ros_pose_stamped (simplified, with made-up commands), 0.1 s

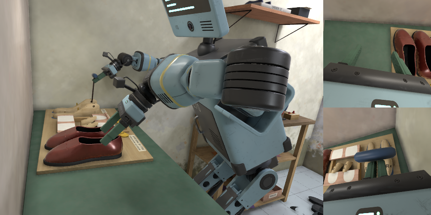R 562 -447 199, 76 25 -60, 27 -96 -6, 5. L 489 236 167, 66 2 -75, 4 -100 0, 78. Base. Camera 485 849 423, -23 -94 -26, -97 21 11
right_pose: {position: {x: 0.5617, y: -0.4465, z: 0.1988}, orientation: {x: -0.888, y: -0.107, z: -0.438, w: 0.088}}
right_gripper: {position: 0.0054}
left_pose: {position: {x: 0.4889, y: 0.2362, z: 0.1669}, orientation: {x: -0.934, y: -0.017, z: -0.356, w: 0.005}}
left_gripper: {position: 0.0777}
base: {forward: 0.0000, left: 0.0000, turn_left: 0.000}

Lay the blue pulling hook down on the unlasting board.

right_pose: {position: {x: 0.5609, y: -0.4412, z: 0.1999}, orientation: {x: -0.888, y: -0.107, z: -0.438, w: 0.088}}
right_gripper: {position: 0.0000}
left_pose: {position: {x: 0.4889, y: 0.2362, z: 0.1670}, orientation: {x: -0.934, y: -0.017, z: -0.356, w: 0.005}}
base: {forward: 0.0000, left: 0.0001, turn_left: 0.000}
